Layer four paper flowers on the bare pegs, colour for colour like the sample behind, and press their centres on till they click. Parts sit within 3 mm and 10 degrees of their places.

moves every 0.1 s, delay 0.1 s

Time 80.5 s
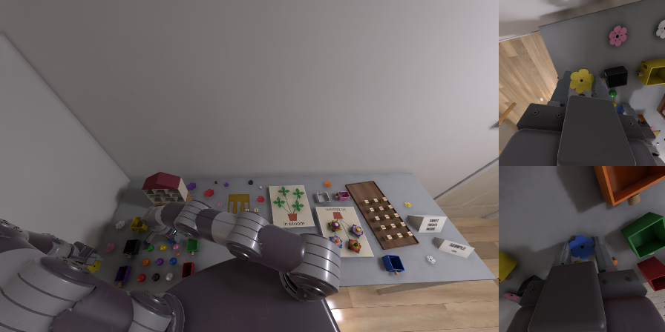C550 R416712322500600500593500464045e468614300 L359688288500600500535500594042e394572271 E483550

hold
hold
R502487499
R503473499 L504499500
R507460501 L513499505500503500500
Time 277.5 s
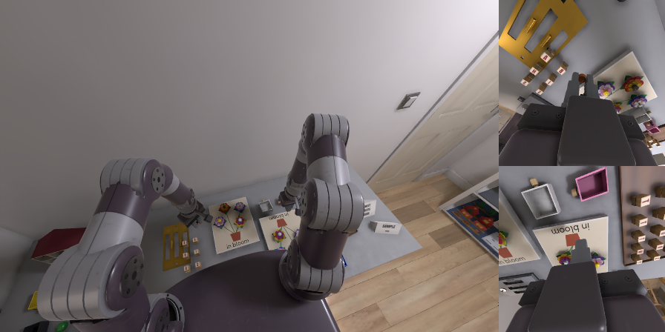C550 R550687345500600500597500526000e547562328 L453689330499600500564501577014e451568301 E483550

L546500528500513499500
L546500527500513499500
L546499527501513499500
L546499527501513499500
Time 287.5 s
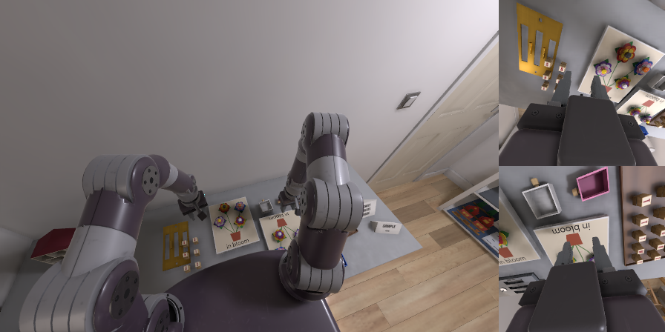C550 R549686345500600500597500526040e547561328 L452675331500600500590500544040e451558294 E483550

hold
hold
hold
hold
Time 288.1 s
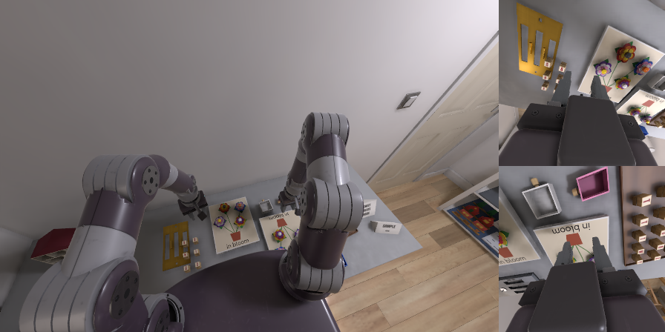C550 R549686345500600500597500526040e547561328 L452675331500600500590500544040e451558294 E483550

done
